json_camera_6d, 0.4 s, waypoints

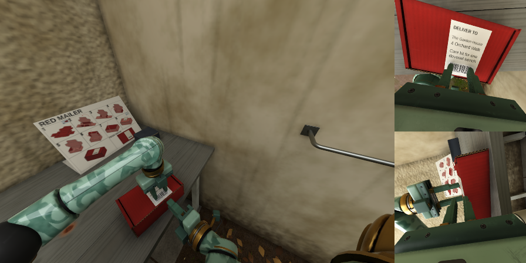R -90 257 460, -73 -29 62, 8 87 49, 15. L -141 229 498, 0 84 55, 68 -40 61, 34. Base. Head -26 34. Camera 557, 0 -83 -56
{"right": {"position": [-0.090, 0.257, 0.460], "rotation": [0.683, -0.408, 0.607, 0.079, 0.866, 0.494], "gripper": 0.015}, "left": {"position": [-0.141, 0.229, 0.498], "rotation": [-0.731, -0.372, 0.572, 0.683, -0.400, 0.611], "gripper": 0.034}, "base": [0.000, 0.000, 0.000], "head": [-0.448, 0.588]}

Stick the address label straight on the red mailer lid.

{"right": {"position": [-0.090, 0.257, 0.460], "rotation": [0.682, -0.409, 0.607, 0.079, 0.866, 0.494], "gripper": 0.015}, "left": {"position": [-0.139, 0.238, 0.502], "rotation": [-0.731, -0.369, 0.575, 0.683, -0.399, 0.612], "gripper": 0.034}, "base": [0.000, 0.000, 0.000], "head": [-0.448, 0.588]}
